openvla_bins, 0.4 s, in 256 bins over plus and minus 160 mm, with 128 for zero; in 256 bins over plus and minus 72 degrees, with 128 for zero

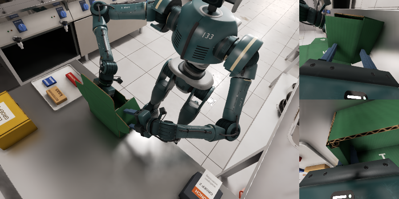R -260 17 925, -37 77 52, 75 57 -33, 9. L -90 86 796, -75 -14 65, 23 86 45, 72. Base. Camera 806, 13 -59 -79

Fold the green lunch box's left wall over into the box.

128 128 128 128 128 128 1 116 131 137 103 128 118 192 128 128 128
